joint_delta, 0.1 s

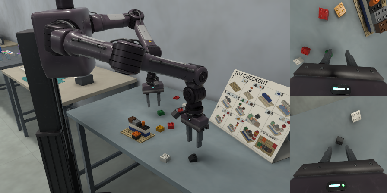R joints 81 38 -105 71 -68 -1 94, 547 -260 92, 0 0 -100, -51 86 0, 44. L joints 92 33 -123 107 -58 -8 -102, 405 141 93, 0 0 -100, -99 -11 0, 44. Torso joints 871. Base. Camera 367 -1153 658, 0 93 -37, 100 -2 -7

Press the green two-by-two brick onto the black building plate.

R500497499495500502498500 L500499500498500501499500 B499501495
